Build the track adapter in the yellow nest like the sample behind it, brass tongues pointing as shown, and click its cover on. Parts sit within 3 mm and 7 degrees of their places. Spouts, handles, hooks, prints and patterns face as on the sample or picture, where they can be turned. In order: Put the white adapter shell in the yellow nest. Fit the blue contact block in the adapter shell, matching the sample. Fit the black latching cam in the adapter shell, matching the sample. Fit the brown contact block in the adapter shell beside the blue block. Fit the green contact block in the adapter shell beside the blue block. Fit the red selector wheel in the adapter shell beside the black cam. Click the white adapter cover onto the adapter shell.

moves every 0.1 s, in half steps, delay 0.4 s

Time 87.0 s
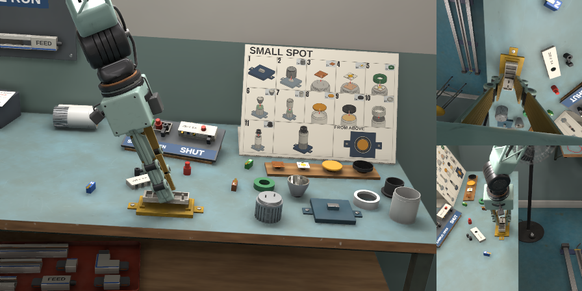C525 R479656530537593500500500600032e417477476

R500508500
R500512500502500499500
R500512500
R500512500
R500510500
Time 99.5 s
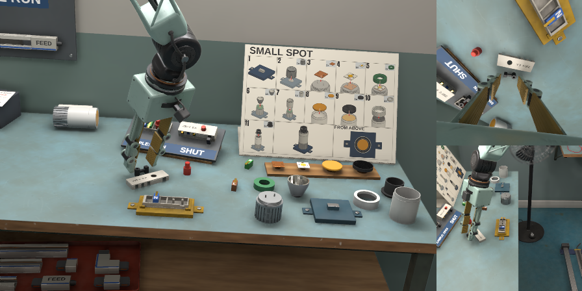C525 R462659569476593527424499436052e435494480

hold
hold
R500500500500500500482
hold
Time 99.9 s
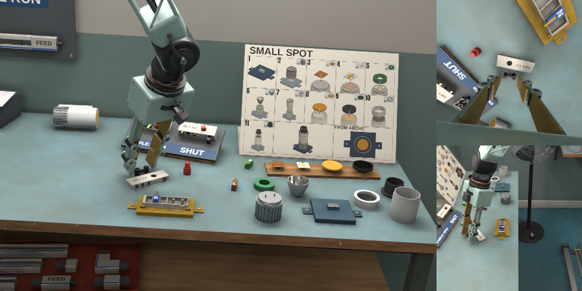C525 R462660568476593528424500436052e436494480

hold
hold
hold
hold
R500496500
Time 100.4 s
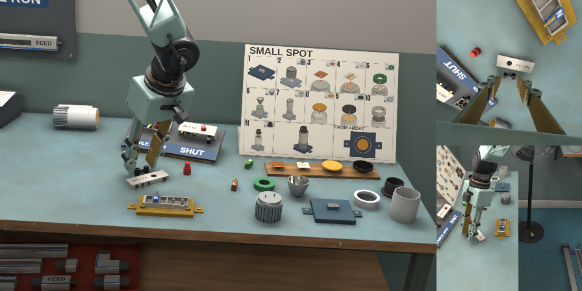C525 R461660568476593528424500436046e436494480

R500488500500502500496
R503474498497506500500
R507454489494514499500
R512446480490528500500
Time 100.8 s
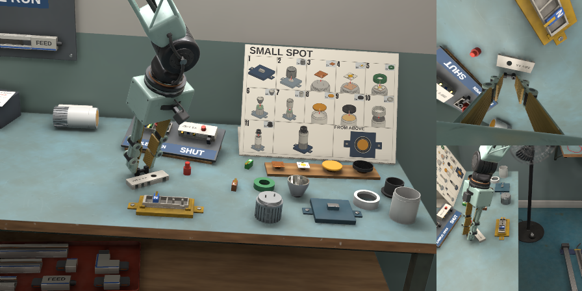C525 R461660568476593528424500436037e436494480

R519452470484544500500
R523472464482554499500
R524486463482558499500
R525496460483558498500
